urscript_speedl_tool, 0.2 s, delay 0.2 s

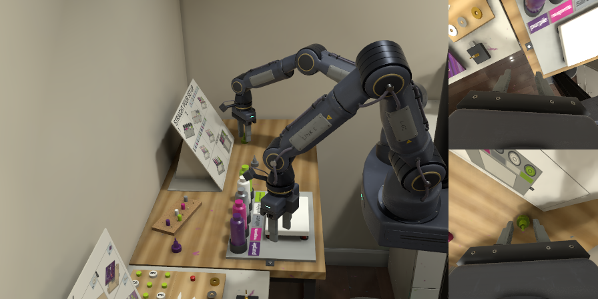R 31 923 1808, 0 100 -1, -50 1 87, 42. L 99 808 1043, 0 100 0, 60 0 80, 52. Base. Camera 951, -3 48 88, 100 6 0

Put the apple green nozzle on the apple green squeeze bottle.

speedl(in_tool([-0.001, 0.000, 0.010, 0.00, 0.00, 0.00]), a=5) # right
rq_move(158) # right
speedl(in_tool([0.000, 0.000, 0.000, 0.00, 0.00, 0.00]), a=5) # left
rq_move(133) # left
set_base([0.000, 0.000, 0.00])
